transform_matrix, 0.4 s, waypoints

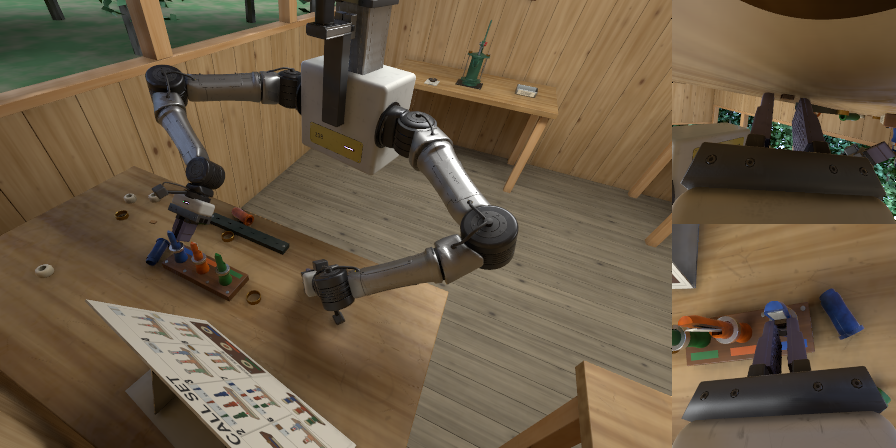R 589 -105 92, 71 15 -69, 21 -98 0, 11. L 415 207 23, -41 -65 -64, 84 -54 0, 24. Base. Camera 827 548 692, -61 -43 -67, -62 78 6
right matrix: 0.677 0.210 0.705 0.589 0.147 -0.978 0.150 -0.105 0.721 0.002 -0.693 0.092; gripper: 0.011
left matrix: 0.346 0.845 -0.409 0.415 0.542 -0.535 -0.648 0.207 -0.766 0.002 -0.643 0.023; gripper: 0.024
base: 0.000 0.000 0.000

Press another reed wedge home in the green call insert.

right matrix: 0.679 0.211 0.703 0.589 0.148 -0.978 0.150 -0.106 0.719 0.002 -0.695 0.092; gripper: 0.022
left gripper: 0.000
